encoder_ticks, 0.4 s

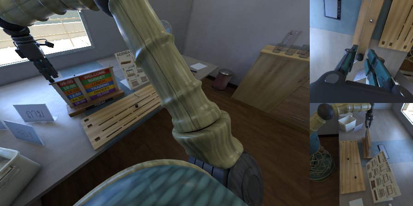R joints 133 -1 42 65 -29 -78 128, 849 99 279, 0 0 -100, -100 -2 0, 31. Torso joints 443. Camera 117 -49 546, 58 -43 -69, -59 -81 0
3563,2036,2530,2784,1713,1156,3504,31,443

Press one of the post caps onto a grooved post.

3565,2034,2529,2787,1711,1159,3505,12,443
